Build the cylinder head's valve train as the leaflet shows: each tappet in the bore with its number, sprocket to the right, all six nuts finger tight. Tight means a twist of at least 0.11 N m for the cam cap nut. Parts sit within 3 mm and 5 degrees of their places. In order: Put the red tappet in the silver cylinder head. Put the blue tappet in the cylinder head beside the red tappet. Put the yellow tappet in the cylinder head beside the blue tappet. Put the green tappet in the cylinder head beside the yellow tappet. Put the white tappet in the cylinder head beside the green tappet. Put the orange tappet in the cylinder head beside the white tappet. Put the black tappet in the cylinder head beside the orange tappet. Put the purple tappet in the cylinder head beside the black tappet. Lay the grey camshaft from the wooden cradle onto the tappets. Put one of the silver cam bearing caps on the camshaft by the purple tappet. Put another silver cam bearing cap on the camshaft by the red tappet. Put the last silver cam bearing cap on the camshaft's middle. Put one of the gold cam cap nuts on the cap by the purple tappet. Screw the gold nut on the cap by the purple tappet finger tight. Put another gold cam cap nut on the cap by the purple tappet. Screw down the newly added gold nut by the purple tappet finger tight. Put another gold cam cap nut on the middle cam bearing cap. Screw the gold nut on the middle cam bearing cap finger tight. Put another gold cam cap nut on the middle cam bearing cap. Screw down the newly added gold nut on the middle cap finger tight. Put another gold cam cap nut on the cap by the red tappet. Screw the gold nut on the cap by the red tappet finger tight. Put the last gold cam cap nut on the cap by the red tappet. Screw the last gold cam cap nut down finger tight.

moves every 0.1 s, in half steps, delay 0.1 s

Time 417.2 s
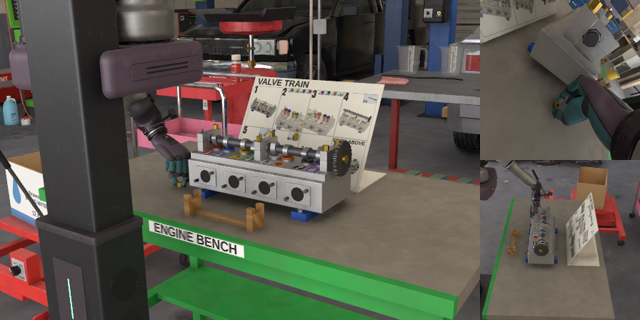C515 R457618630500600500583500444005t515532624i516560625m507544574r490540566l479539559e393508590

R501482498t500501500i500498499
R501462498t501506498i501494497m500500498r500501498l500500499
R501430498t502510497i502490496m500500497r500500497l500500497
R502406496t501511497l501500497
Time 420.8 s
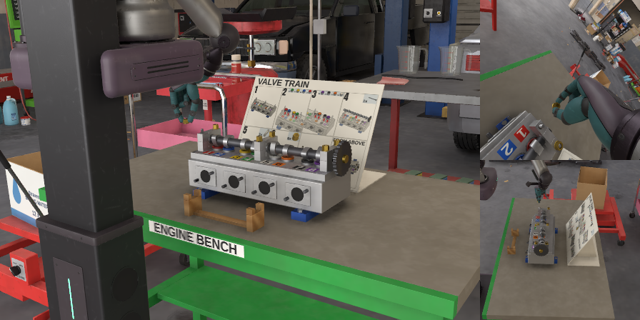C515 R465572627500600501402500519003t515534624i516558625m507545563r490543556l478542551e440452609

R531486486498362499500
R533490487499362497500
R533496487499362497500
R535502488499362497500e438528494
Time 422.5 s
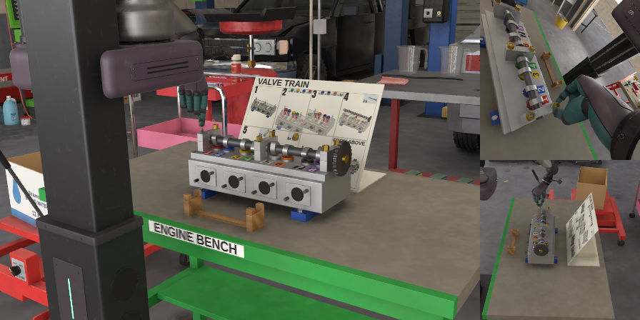C515 R475574623500600500512500401003t515534624i516558625m507545563r490543556l478542551e421463607

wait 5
R500500496
hold
hold
R499498497
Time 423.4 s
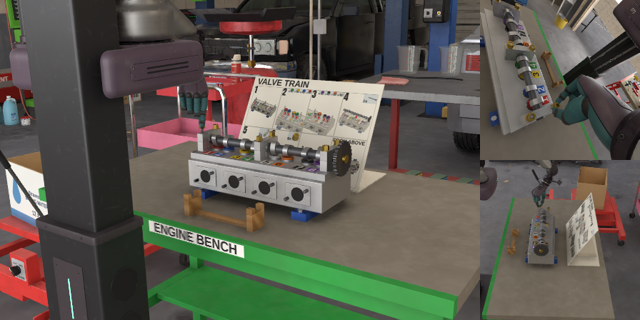C515 R475575622500600500512500401003t515534624i516558625m507545563r490543556l478542551e421463607

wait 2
R501500498
R501504498
R502508496
R500510496
R500510496
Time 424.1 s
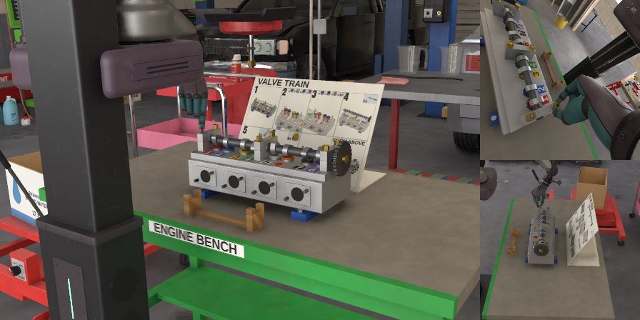C515 R475576622500600500512500401003t515534624i516558625m507545563r490543556l478542551e421464607

hold
R501504498500508500500
R499500497500520500500
R499500497500544500500
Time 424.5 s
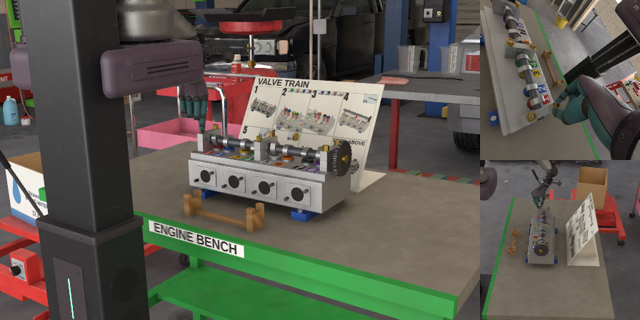C515 R475577622500600500511500401003t515534624i516558625m507545563r490543556l478542551e421465608

R499500497500568500500
R499500497500598500500
R499500497502622501500
R501500498502638501500
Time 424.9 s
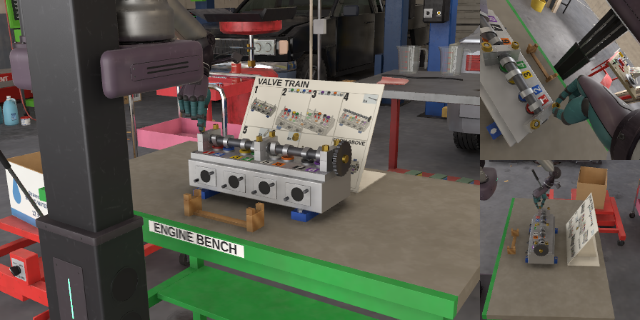C515 R475577622501600499478500402003t515534624i516558625m507545563r490543556l478542551e428465611

R501500498502646501500
R500498500502648501500
R500498500502650501500
R501498498501650503500
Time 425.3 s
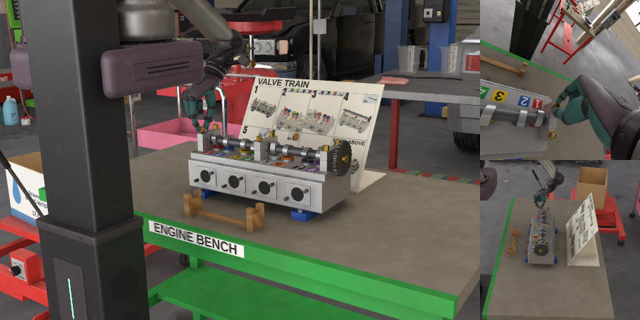C515 R475577622501600500414500448003t514533624i516557625m507545563r490543556l478542551e442463613

R501500498501650503500e546460489
R501500498502650501500
R501500498500650500500
R501498498500652500500e499456479
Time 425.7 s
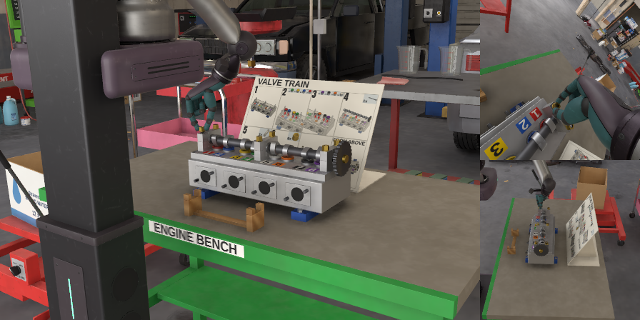C515 R475577623500600500405500531003t514533624i516557625m507545563r490543556l478542551e450456611

R502498496500652500500
R502500496501650498500e454466480
R502500496501650498500
R503500495501646498500e403478474
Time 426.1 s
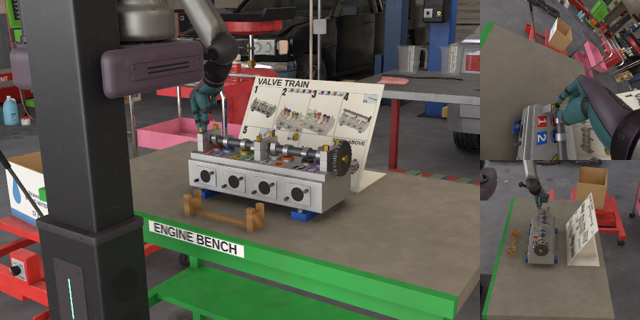C515 R475577623499600500463500593003t514533624i516557625m507545563r490543556l478542551e449449608

R501498494501642498500
R501500494501630498500
R499500493499616497500
R498500495498600499500t502512496i501492497e370514456
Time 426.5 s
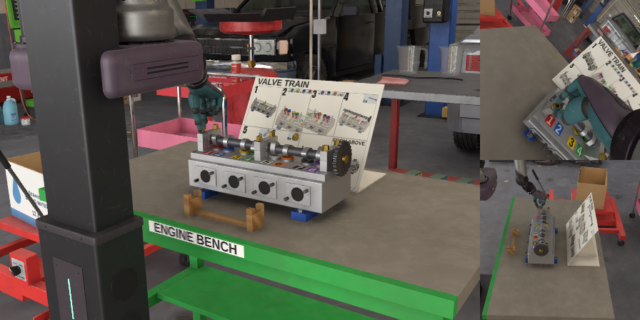C515 R476577623500600500542500591003t514533624i516557625m507545563r490543556l478542551e433445603

R498500495498588499500
R498500495501580498500
R499500497501578498500
R499500497501576498500
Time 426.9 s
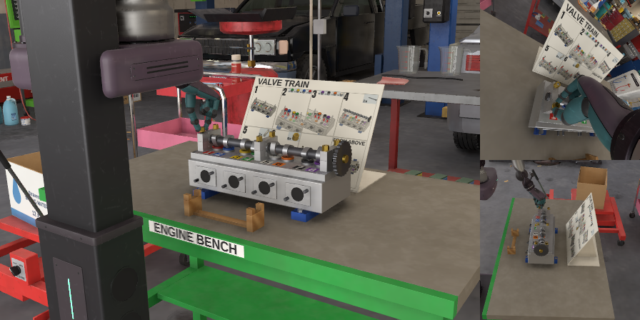C515 R476577622500600500583500556003t515534624i516558625m507545563r490543556l478542551e414448597

R499498497500576500500
R496498498500582500500
R496498498500590500500e418618457
R498500499500608500500
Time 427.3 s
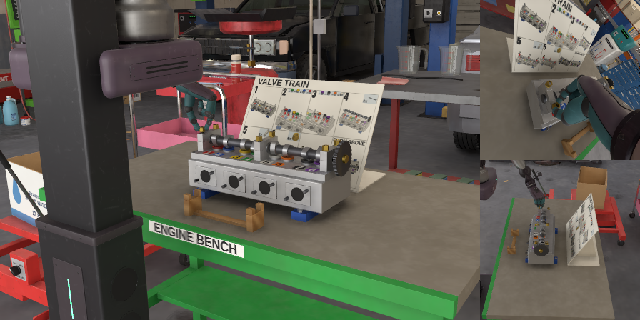C515 R476577622500600500599500514003t515534624i516558625m507545563r490543556l478542551e393464587

R499500497500626500500t502510497
R499500497497640501500
R499498497497646501500
R501500498497646501500e588530588
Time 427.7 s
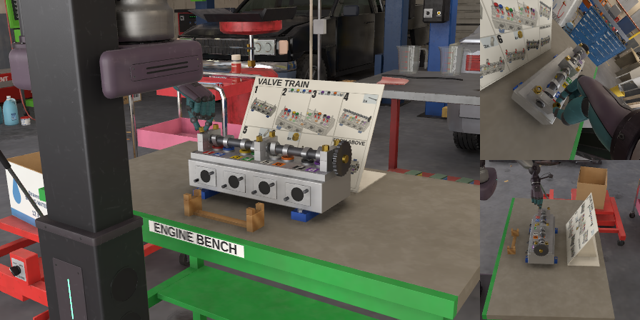C515 R475577622500600501587500450002t515535623i516559625m507545563r490543556l478542551e389480588

R501498498499638502500
R501500498499616502500
R501498498499590502500t501509497i502489496
R501498498499556502500
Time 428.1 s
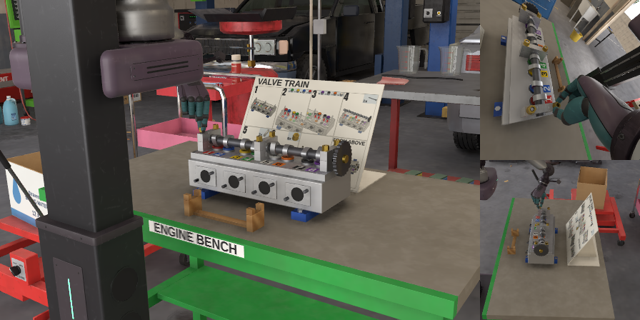C515 R475577622501600500526500403002t515535623i516559625m507545563r490543556l478542551e403484601

R499498497501528503500
hold
hold
hold
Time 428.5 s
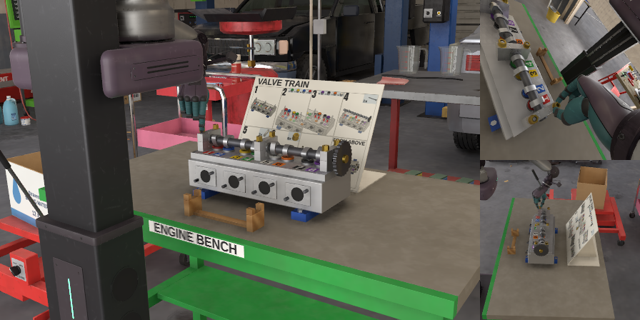C515 R475577622501600500501500400002t515534623i516558625m507545563r490543556l478542551e409483605

R501498498500496500500t501505499i501495499e495508497
R501498498500490500500t499500500i500500501
R501498498500474500500t500498500i500502500
R501496498502454501500t500496500i499504499
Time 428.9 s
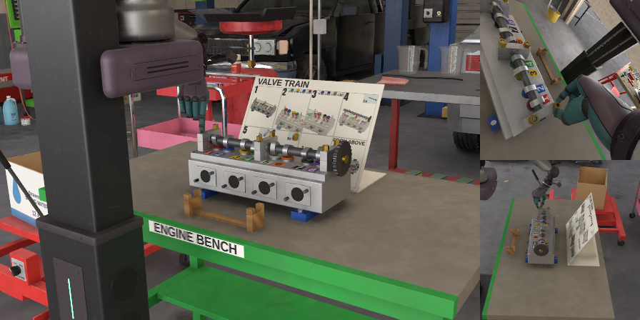C515 R475577622501600500503500400003t515534624i516560626m507545563r490543556l478542551e409483605

R500494496502422501500t500495500
R500494496500392500500t500497500e417492434
R500494496500370500500i500503500m500500502r500499502l500499501
R500496496500358500500t501499500m500499506r500497503l501497503e407484409
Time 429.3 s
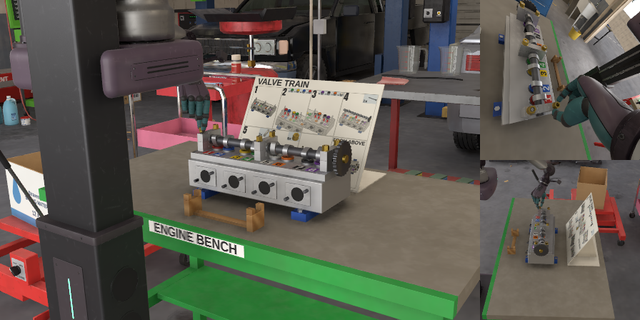C515 R475577623500600501539501408010t515529624i515563625m507545563r490543556l478542551e401482599

R501496498501354498500m500499504r500499505l500499504
R502498496501352498500t500498501m499499507r500499504l500499503
R502498496502360496500r500501505l500501504
R503498495499368497500m499500505r500499505l501499504
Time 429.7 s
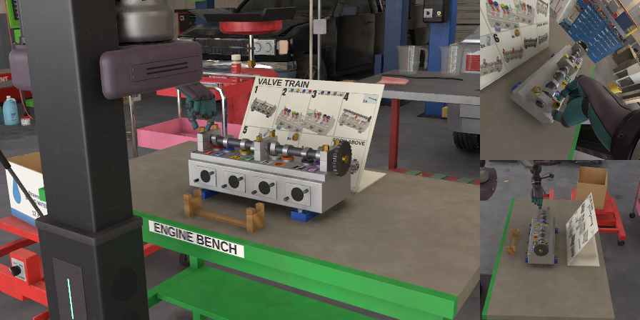C515 R475577623499600500594501465011t515528624i516566625m507544568r490541560l478540555e388477586

R503498495500382496500i499500500m500500502l501499504
R503496495502390496500m500500502r500499503
R501496498503396499500e684376575
R499494502503396499500
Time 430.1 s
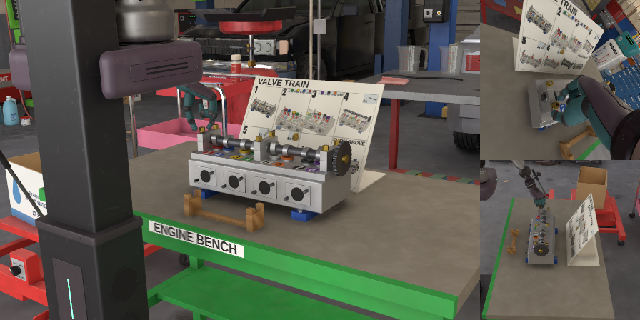C515 R476577622500600499594500534012t515527625i515566625m506543573r490540565l479539559e401455591

R496496504504388502500m500500501
R493498501503378504500
R494498499502368505500
R495498497502364505500e650498532
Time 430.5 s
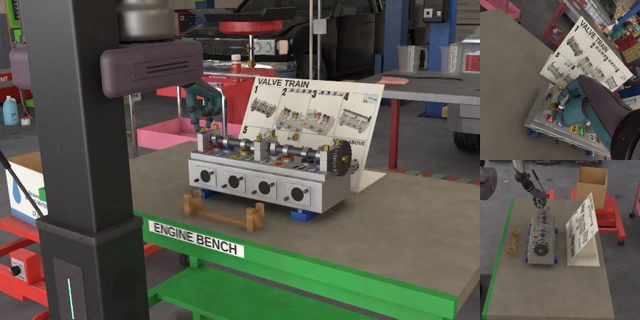C515 R476577623502600499556500583012t515527625i515566625m506543574r490540566l479539559e430444601

R496498496500360504500
R499500493500358504500e601516517
R502500492501356503500
R503500490499354502500e549530518
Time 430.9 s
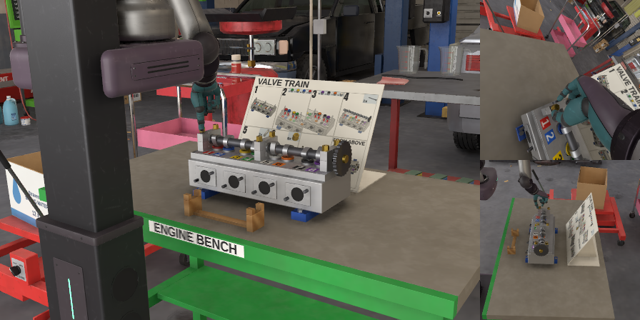C515 R475576623501600500481500598012t515527625i515566625m506543574r490540566l479539559e451444606

R504498491499352502500e526536520
R504498491497350501500e502544523
R505500494497350501500e486548524
R505500494497350501500
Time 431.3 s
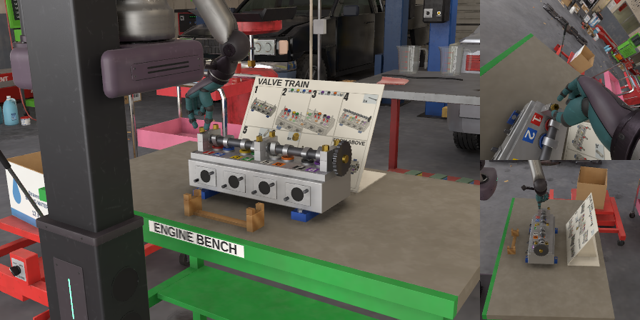C515 R475576623500600501414500552012t515527625i515566625m506543574r490540566l479539559e457449608

R504500496498350499500
R504500496498350499500
R504500496498350499500
R504500497498352499500
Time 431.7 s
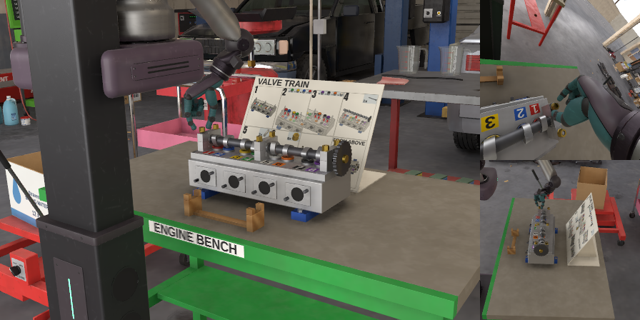C515 R475577622500600501405500470012t515527625i515566625m506543574r490540566l479539559e451456612

R503500499498352499500
R503502499498350499500
R503504499498350499500e361532474
R503504499501350498500e325552456
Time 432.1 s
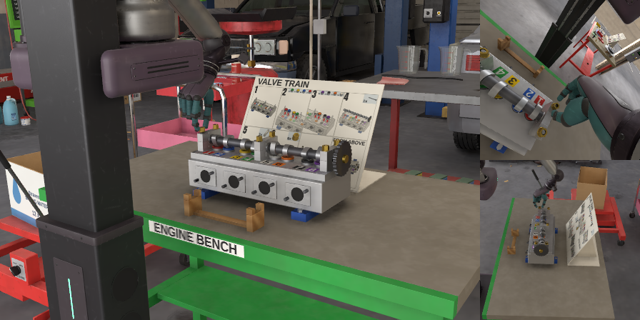C515 R475577622500600500459500409012t515527625i515566625m506543574r490540566l479539559e438460612

R501502498501350498500e305566435
R501498498501350498500e315564418
R501498498501352498500e336550403
R503496499501356498500e364538401
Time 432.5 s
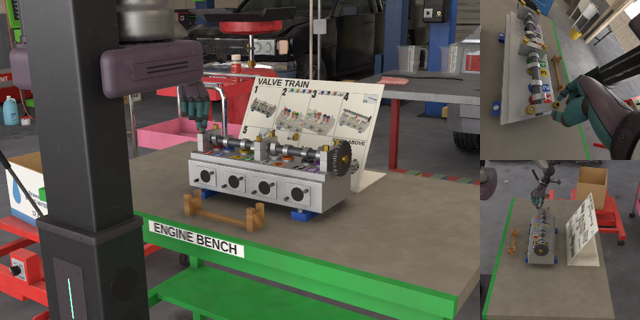C515 R475578622499600500542501409012t515527625i515566625m506543574r490540566l479539559e410468603

R503496499502372496500
R503494499500394496500
R503496499502430496500
R503498499501462498500
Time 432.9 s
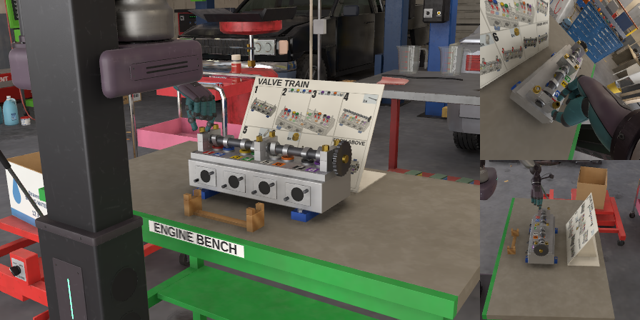C515 R475577622499600500592501462012t515527625i515566625m506543574r490540566l479539559e392471590

hold
hold
hold
R501500498501502498500t500504500i500497500
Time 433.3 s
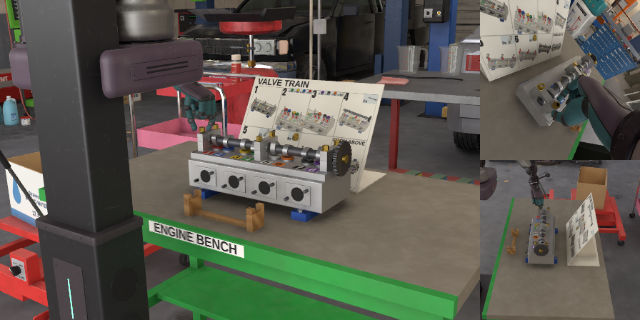C515 R475577622500600500597500478012t515527625i515566625m506543574r490540566l479539559e391469588

R501500498500506500500t500506500i500496500
R501500498500508500500
R501498498500512500500t500505500i500496500
R501498498500520500500t500505500i500496500
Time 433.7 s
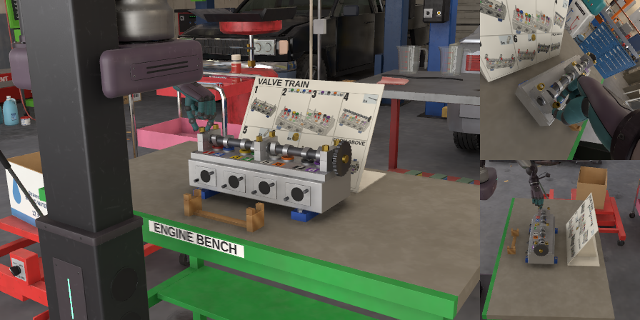C515 R475577622500600500597500475006t515532625i515563625m506543574r490540566l479539559e391470588

R501498498500530500500t500505500i500496500
R501498498500544500500t500502499i500499499
R501500498500560500500t501507498i501494498m500500499r500500499l500500499
R502500496500586500500t502512496i502489496m500500497r500500497l500500497
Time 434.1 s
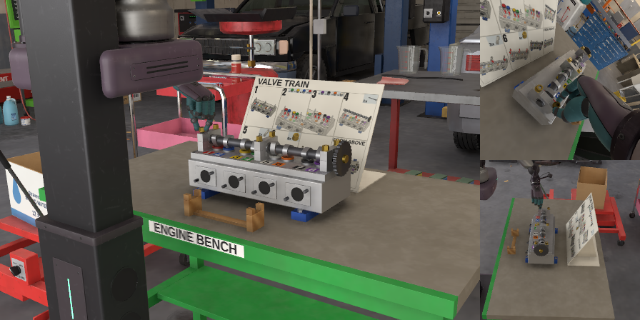C515 R475577622500600500592500461002t514535625i515561626m506543574r490540566l479539559e392472589

R501500498500612500500t502515495i502486496l501500497
R501500498500632500500m500500497r500500497
R501498498500644500500t503515495m500500497r500500497l501501497
R502498496499650502500t503514495i502487495m500500497e609516576
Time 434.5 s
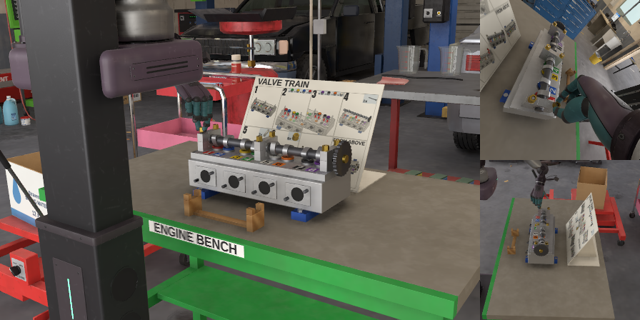C515 R475578622501600500557500418001t514536624i516560625m506544571r490540563l479539557e399477598

R502498496501652503500m500500497r500500497
R502500496501652503500m500500497r500500497l500500498
R501498498501652503500
R501498498501652503500i502488496m500500497r500501497l500500498
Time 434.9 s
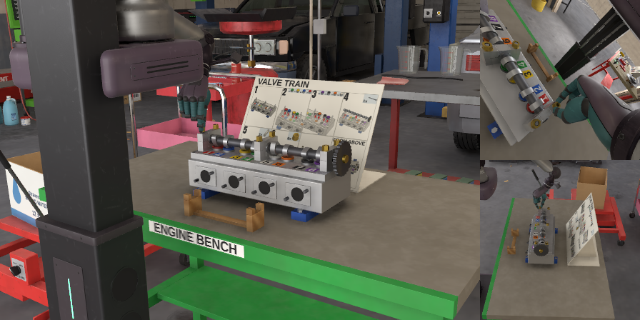C515 R475578622501600500475500403001t514535624i516559625m506544568r491540560l479540554e417478609

R501498498501654503500
R501498498501654503500t504515495m500500497l500501499e573468516
R499498497502654501500
R499500497502654501500m500501498r499501499
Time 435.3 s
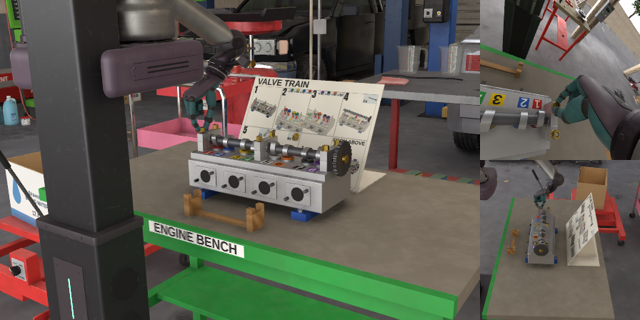C515 R475578623500600500410500456001t514535624i516559625m507544565r491541557l479540552e433474614

R500498496502654501500
R500498496502654501500i502489496r499501499l500501499e514448489
R500498496500652500500
R499500497500652500500
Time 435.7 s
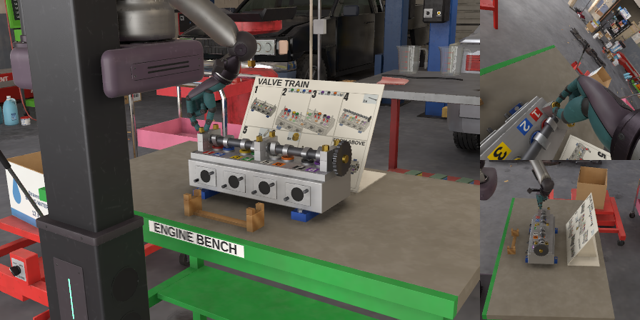C515 R475578623500600500409500541002t515535624i516558625m507545563r490542556l479541551e439466614

R499498497500652500500e465444472
R500498496500654500500
R500498496501654498500e421452457
R498498495501654498500
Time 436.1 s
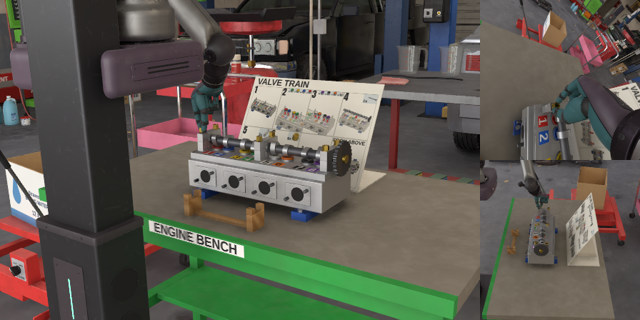C515 R476578623499600500471500596002t515534625i517557624m507545563r490542556l478542551e435457610

R498498495501650498500e386466437
R498498495501646498500i501492497r500501500
R498498495500640500500
R498500495500634500500
